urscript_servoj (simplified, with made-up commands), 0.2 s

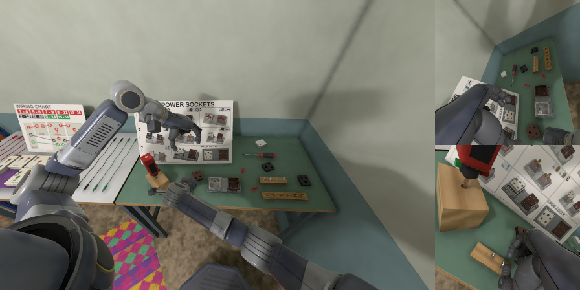R joints -44 41 -33 54 -13 -74 67, 429 225 23, 0 0 -100, 99 13 0, 5, tips 18 33 106, 18 62 108, 6 43 74, -10 40 66, -21 39 60. L joints 57 76 -59 102 87 -86 -9, 473 192 323, 0 0 -100, -64 76 0, 71, tips 15 -4 124, 24 -90 125, 6 -89 125, -10 -40 66, -21 -39 60. Torso joints 629. Base. Camera 114 16 693, 70 12 -70, 17 -99 0
right: servoj([-0.7657, 0.7117, -0.5708, 0.9469, -0.2292, -1.2883, 1.1768])
right: rq_move(243)
right: set_thumb([0.018, 0.033, 0.106])
right: set_index([0.018, 0.062, 0.108])
right: set_middle([0.006, 0.043, 0.074])
right: set_ring([-0.010, 0.040, 0.066])
right: set_little([-0.021, 0.039, 0.060])
left: servoj([0.9876, 1.3290, -1.0319, 1.7829, 1.5270, -1.4967, -0.1606])
left: rq_move(68)
left: set_thumb([0.015, -0.004, 0.124])
left: set_index([0.024, -0.090, 0.125])
left: set_middle([0.006, -0.089, 0.125])
left: set_ring([-0.010, -0.040, 0.066])
left: set_little([-0.021, -0.039, 0.060])
set_torso([0.629])
set_base([0.000, 0.000, 0.0000])

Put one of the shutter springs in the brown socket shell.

right: servoj([-0.7775, 0.7127, -0.5735, 0.8993, -0.2363, -1.2562, 1.1959])
set_base([0.000, 0.000, 0.0001])
